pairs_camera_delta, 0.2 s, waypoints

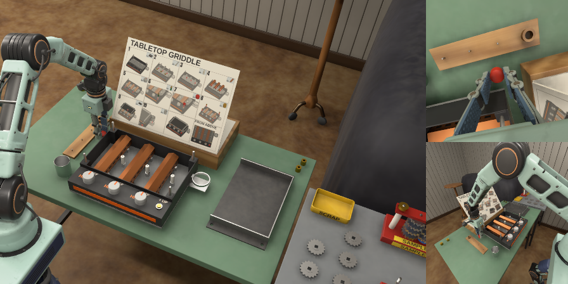R -406 -38 1703, -7 71 70, 39 -63 67, 28. Base. Camera 1241, 8 -71 -70

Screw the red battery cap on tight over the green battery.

position x=+4 y=-28 z=-28 rotation rx=-0.2 ry=+0.0 rz=+0.0 grip=-5
